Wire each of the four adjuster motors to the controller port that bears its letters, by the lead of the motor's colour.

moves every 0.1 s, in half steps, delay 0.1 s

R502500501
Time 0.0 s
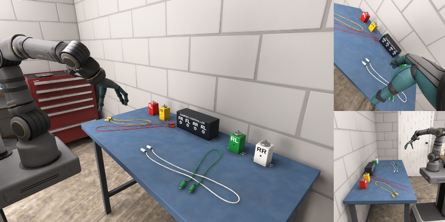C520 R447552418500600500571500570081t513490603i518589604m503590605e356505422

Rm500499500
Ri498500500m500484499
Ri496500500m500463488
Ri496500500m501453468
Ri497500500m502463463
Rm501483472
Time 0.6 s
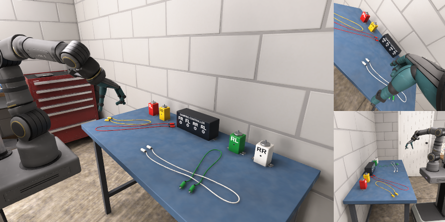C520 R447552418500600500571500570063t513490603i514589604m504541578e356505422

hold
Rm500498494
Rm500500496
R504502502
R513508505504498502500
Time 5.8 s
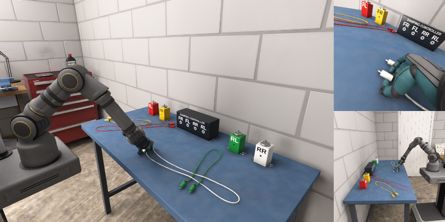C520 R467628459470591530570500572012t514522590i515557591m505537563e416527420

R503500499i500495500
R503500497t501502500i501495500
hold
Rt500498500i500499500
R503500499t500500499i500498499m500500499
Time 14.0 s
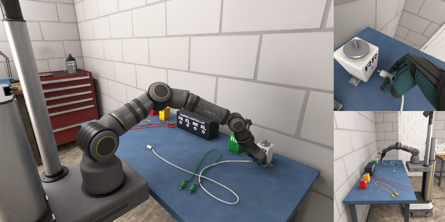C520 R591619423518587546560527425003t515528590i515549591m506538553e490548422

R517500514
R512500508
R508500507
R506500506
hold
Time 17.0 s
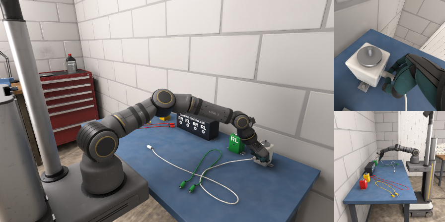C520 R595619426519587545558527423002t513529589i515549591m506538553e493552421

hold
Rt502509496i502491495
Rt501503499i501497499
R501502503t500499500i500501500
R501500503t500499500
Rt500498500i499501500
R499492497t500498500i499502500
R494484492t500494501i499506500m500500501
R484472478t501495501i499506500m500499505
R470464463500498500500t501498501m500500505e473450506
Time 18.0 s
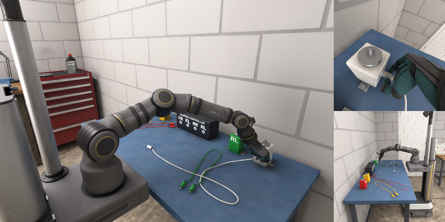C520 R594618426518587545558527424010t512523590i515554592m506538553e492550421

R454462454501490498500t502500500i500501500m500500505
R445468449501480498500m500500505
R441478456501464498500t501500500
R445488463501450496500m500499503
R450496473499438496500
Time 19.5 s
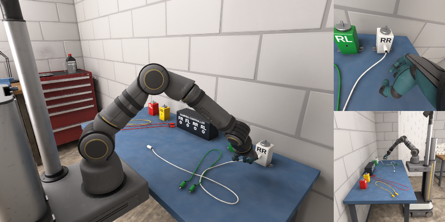C520 R568612411477588542597519515012t514522590i514557592m506536562e489524390

R458500487500426494500
R458500487500426494500
R458500487500426494500
R456500486502426494500
R456500486504426495500
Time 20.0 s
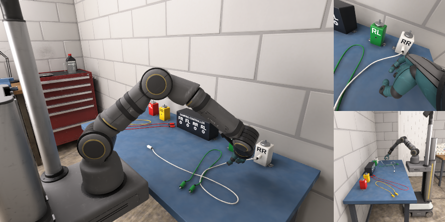C520 R559612408464589527580515559012t514522590i514557592m506536562e491527385

R456500486505426497500
R456500486506426500500
R456502486506426502500
R456502488506426502500
R456500488506426500500
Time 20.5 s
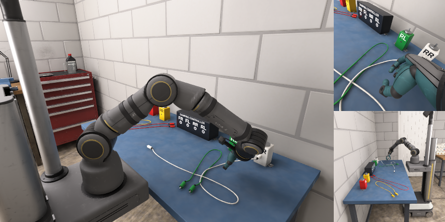C520 R550612405456589510542511590012t514522590i514557592m506536562e495531383

R456500488506426500500
R456500488506426502500
R456500488506426502500
R456500488508426502500
R454500487508426502500
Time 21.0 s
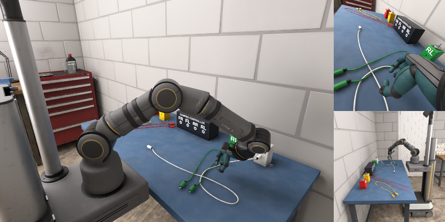C520 R542612402456589491495507600012t514522590i514557592m506536562e498535384

R454500485506426502500
R454500487506426502500
R454500487506426502500
R454500487506428500500
R454502487506428500500
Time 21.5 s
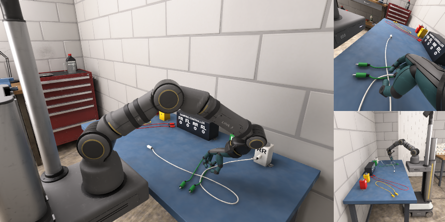C520 R533613398463590475448503585012t514522590i514557592m506536562e497534387

R454506487506430502500
R459518489506440502500e490488526
R467530492504452501500
R479540493502468501500
R489540496
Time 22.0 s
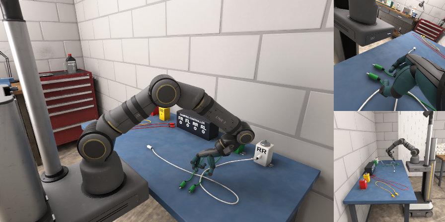C520 R526616396476591466419500558012t514522590i514557592m506536562e495532391

R494530498
hold
hold
hold
hold
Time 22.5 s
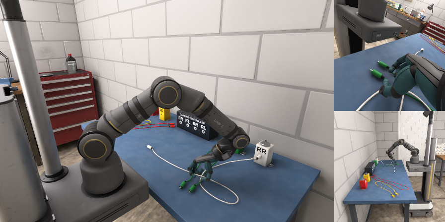C520 R525620396477591464416500554012t514522590i514557592m506536562e496534392

R492504493
R483510488500502500500
R473520481500504500500
R467528479500506500500
R473534481
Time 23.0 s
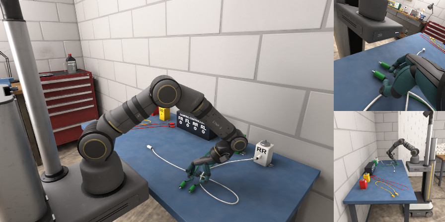C520 R521623393477591465416500555012t514522590i514557592m506536562e496532391

R481536488
R492530493
R497522497
hold
hold
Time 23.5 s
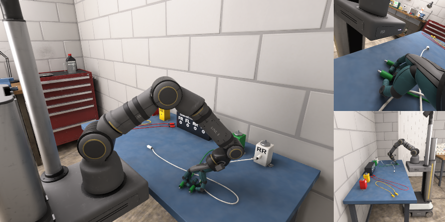C520 R519628392476591465417500556012t514522590i514556592m506536562e497534390

hold
hold
Rt500503500i500497500
R501500503t500505500i500495500
hold
Ri500495500
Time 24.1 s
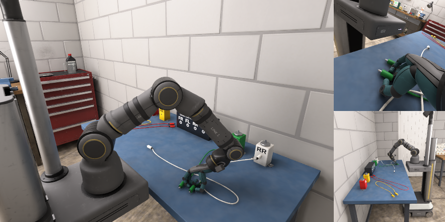C520 R519629392476591465417500556007t514525591i515553592m506536562e497534390

R501498503i500495500
R503498503t500502500i500497500
Rt500500499i500498499
R501500503t501503498i501496497m500500498
Rt501506496i501493495m500500497
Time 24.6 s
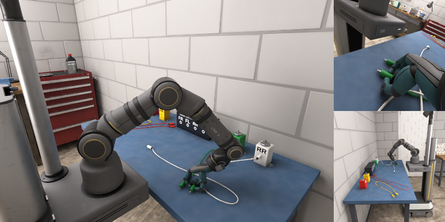C520 R519628392476591465417500556004t514526591i515550592m506536562e497534390

Ri501494496
Rt501507497i501493497m500500497
Rm500500497
R500496500
R500488500m500500497
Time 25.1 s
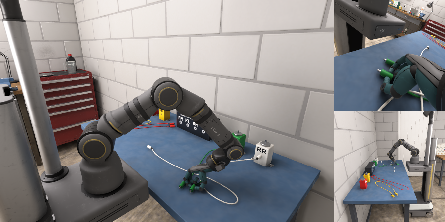C520 R519629392476591465417500556003t515527589i515549591m506536557e497534390

R500474500
R502450501500502500500
R503430503500506500500m500501498
R508426507498518499500
R513436513494532500500
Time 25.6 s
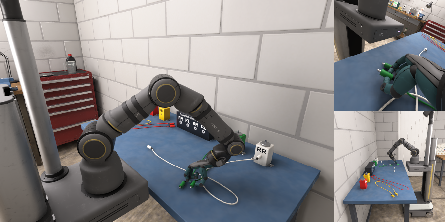C520 R520621393476591465418500557003t515527590i515549591m506537554e494530389

R519456519492548499500
R526476525489560501500
R528490530488570498500
R530496531487574500500
R532498531488576498500
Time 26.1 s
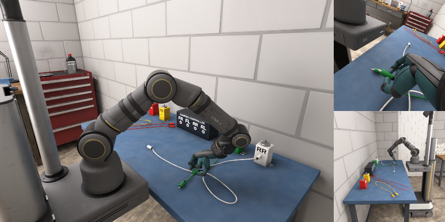C520 R523614397465589470442505581003t515527590i515549591m506537553e493528388

R532500531488574498500
R530500531488574498500
R530500531488574498500
R528500530488576498500
R528500530488576498500
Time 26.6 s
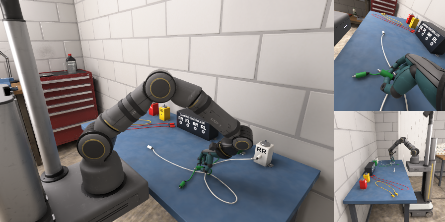C520 R529614403454587483487513598003t515527590i515549591m506537553e492527387

R528498530488576498500
R528498530488574498500
R528498530488574498500
R528500530488574498500
R529500528487576500500
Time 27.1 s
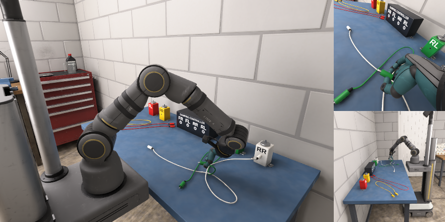C520 R534614410450587499536521591003t515527590i515549591m506537553e487522387

R529500528489576503500e470478520
R526500529492574506500e474482521
R526500529496574507500
R526500529497574510500
R527500528498576512500
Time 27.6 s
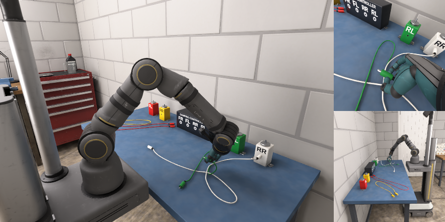C520 R539614416452586519574528562003t515527590i515549591m506537553e482519391

R527500528500574513500
R527498528500574513500
R526500529500574513500
R524500531500574513500
R524500531500576513500
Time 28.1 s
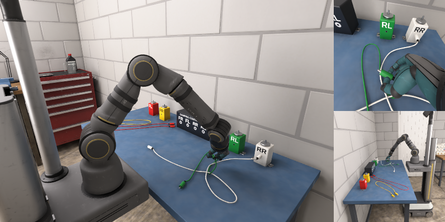C520 R544614422460582540591535520003t515527590i515549591m506537553e479517395

R524500531500576513500
R526498531500576513500
R524500531500576513500
R524500531500576513500
R523500533500574513500
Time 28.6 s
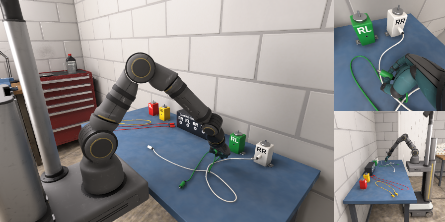C520 R549614428477579556586543474003t515527590i515549591m506537553e476517403

R525500533501574511500
R528500536501570511500
R537506541499560510500
R547510549499548508500
R560518555
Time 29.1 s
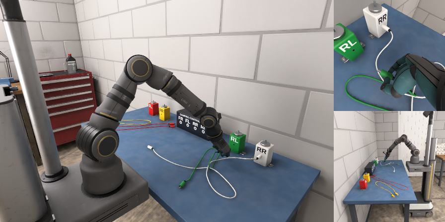C520 R555615435498578562563549440003t515527590i515549591m506537553e474523416

R566522557499518502500
R559520551
R548516541
R530510524
hold
